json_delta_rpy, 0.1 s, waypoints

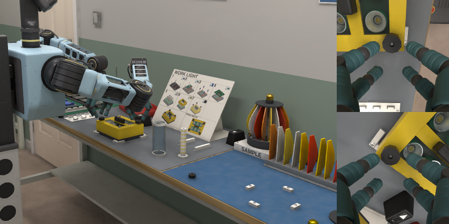R 514 -4 88, 0 0 -100, -66 75 0, 32, tips 19 -24 131, 19 24 131, -19 22 131, -19 -22 131. L 402 136 88, 1 0 -100, -100 0 -1, 31, tips 19 23 131, 19 -24 131, -19 -21 131, -19 21 131. Base. Camera -575 -1484 604, 62 74 -26, 77 -64 2

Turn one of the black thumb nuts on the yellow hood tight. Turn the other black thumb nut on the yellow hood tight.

{"right": {"position": {"x": -6.0, "y": 4.4, "z": 0.3}, "rotation": {"roll": 0.0, "pitch": 0.0, "yaw": 23.9}, "thumb": {"thumb_x": 0.1, "thumb_y": 0.0, "thumb_z": 0.0}, "index": {"index_x": 0.0, "index_y": 0.7, "index_z": 0.0}, "middle": {"middle_x": 0.0, "middle_y": 0.9, "middle_z": 0.0}}, "left": {"position": {"x": -7.2, "y": -1.6, "z": 0.1}, "rotation": {"roll": 0.0, "pitch": 0.1, "yaw": 24.7}, "thumb": {"thumb_x": 0.0, "thumb_y": 0.4, "thumb_z": 0.5}, "index": {"index_x": 0.0, "index_y": 0.5, "index_z": -0.1}, "middle": {"middle_x": 0.0, "middle_y": -1.1, "middle_z": 0.3}, "ring": {"ring_x": 0.0, "ring_y": 1.6, "ring_z": 0.3}}, "base": {"forward": 0.2, "left": -0.2, "turn_left": 0.0}}
